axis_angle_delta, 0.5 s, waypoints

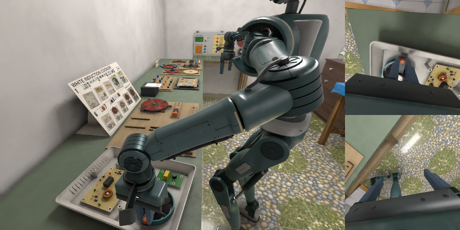R 378 -282 982, 0 0 -100, 0 -100 0, 110. L 103 693 838, 0 0 -100, 93 37 0, 17. Base. Camera -131 849 1275, 58 -66 -47, -75 -66 -1

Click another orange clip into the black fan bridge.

right position: 0.0 0.0 0.0
left position: 0.0 0.0 0.3; gripper: 0.7
